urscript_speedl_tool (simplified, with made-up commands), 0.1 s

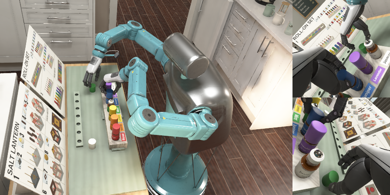R -159 923 1063, -3 100 -6, -46 -7 -89, 49, tips 15 15 125, 21 79 125, 4 79 125. L -60 875 953, -8 100 1, 99 8 -13, 24, tips 15 -26 124, 21 -65 125, 4 -65 125. Base. Camera 996, 9 68 73, 99 -13 0

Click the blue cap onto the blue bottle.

right: speedl(in_tool([0.000, 0.000, 0.000, 0.00, 0.00, 0.00]), a=5)
right: rq_move(125)
right: set_thumb([0.000, 0.000, 0.000])
right: set_index([0.000, 0.000, 0.000])
right: set_middle([0.000, 0.000, 0.000])
left: speedl(in_tool([0.000, 0.001, 0.020, 0.00, 0.00, 0.00]), a=5)
left: rq_move(231)
left: set_thumb([0.000, 0.000, 0.000])
left: set_index([0.000, 0.000, 0.000])
left: set_middle([0.000, 0.000, 0.000])
set_base([0.000, 0.000, 0.00])
